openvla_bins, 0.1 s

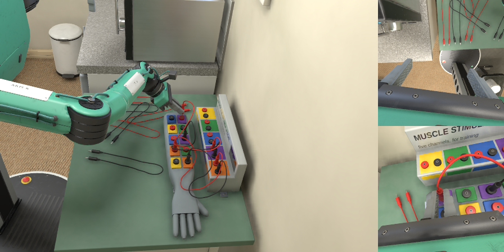R -33 -62 1291, 63 52 58, 11 68 -73, 11. L -318 -436 1212, -10 74 67, -12 66 -74, 110. Camera 931, 10 -74 -67

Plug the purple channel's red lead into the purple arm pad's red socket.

128 130 129 128 128 128 0 128 128 128 128 128 128 255
